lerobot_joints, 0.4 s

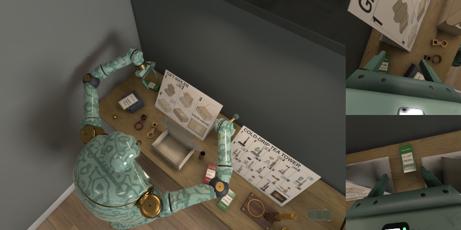R joints 112 35 -87 77 -127 90 7, 717 -213 135, 42 8 -91, 16 -99 -1, 85. L joints 129 56 -96 80 -96 107 -82, 602 313 213, 10 -39 -92, -96 -27 1, 92. Torso joints 168. Base. Camera 181 -364 1280, 29 34 -89, 72 -70 -3
{"right_j1.pos": 112.2, "right_j2.pos": 35.2, "right_j3.pos": -86.8, "right_j4.pos": 76.8, "right_j5.pos": -127.2, "right_j6.pos": 89.8, "right_j7.pos": 7.3, "right_grip.pos": 77, "left_j1.pos": 128.5, "left_j2.pos": 55.7, "left_j3.pos": -96.3, "left_j4.pos": 79.6, "left_j5.pos": -95.9, "left_j6.pos": 106.6, "left_j7.pos": -82.1, "left_grip.pos": 84, "t1.pos": 167.9, "forward.pos": 0.0, "left.pos": 0.0, "turn_left.pos": 0.0}

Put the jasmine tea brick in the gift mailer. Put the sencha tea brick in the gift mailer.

{"right_j1.pos": 108.5, "right_j2.pos": 28.5, "right_j3.pos": -86.4, "right_j4.pos": 63.6, "right_j5.pos": -126.8, "right_j6.pos": 84.2, "right_j7.pos": 3.6, "right_grip.pos": 77, "left_j1.pos": 123.3, "left_j2.pos": 55.3, "left_j3.pos": -98.5, "left_j4.pos": 67.3, "left_j5.pos": -95.9, "left_j6.pos": 105.3, "left_j7.pos": -95.1, "left_grip.pos": 84, "t1.pos": 168.0, "forward.pos": 0.0, "left.pos": 0.0, "turn_left.pos": 0.0}
